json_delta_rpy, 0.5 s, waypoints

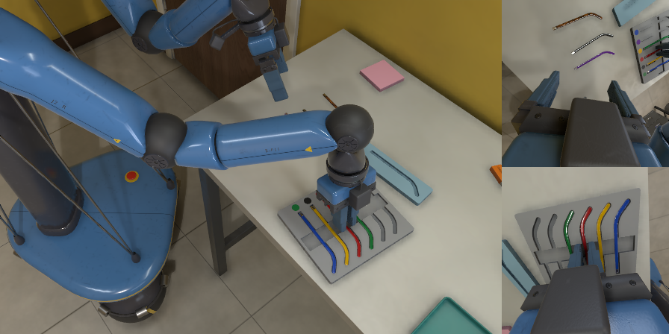R 681 -323 21, 11 -17 -98, -83 -56 0, 14. L 560 -44 110, 36 -20 -91, -4 -98 20, 94. Camera 514 -757 784, -1 59 -81, 100 2 0

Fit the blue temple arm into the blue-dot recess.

{"right": {"position": {"x": -28.0, "y": -18.3, "z": 19.5}, "rotation": {"roll": -0.1, "pitch": -0.1, "yaw": 0.0}}, "left": {"position": {"x": 0.0, "y": -0.1, "z": 0.1}}}
